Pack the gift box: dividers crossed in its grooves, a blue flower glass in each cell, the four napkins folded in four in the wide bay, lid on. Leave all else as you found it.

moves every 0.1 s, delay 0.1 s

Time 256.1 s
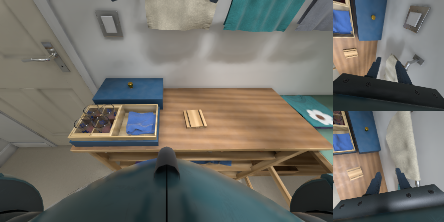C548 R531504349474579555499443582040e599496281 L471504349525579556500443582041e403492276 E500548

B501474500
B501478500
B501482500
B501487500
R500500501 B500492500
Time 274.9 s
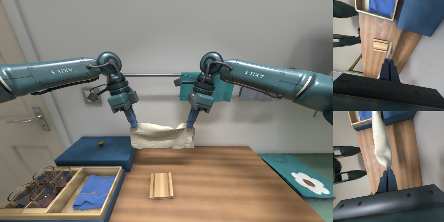C522 R522556338475597499499500600002e591522293 L473556338526597500499500600002e403518287 E500522

B499462501
B499462501
B499463501
B499464501
B500465501
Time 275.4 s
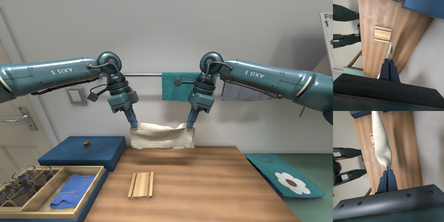C522 R522556338475597499499500600002e591522293 L473556338526597500499500600002e403518287 E500522

B500468501
B499471500
B499474500
B499477501
B500481501
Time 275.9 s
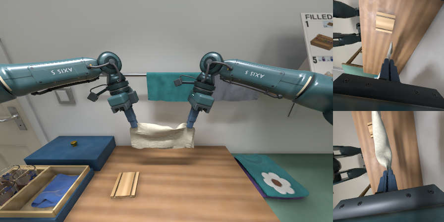C522 R522556338475597499499500600002e592522293 L473556338526597500499500600002e404518287 E500522

B500486500
B500491500
B500496500
hold
hold
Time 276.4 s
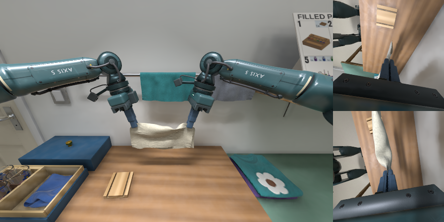C522 R522556338475597499499500600002e593522293 L473556338526597500499500600002e405518287 E500522

hold
E500514
E500541
E500572
E500590
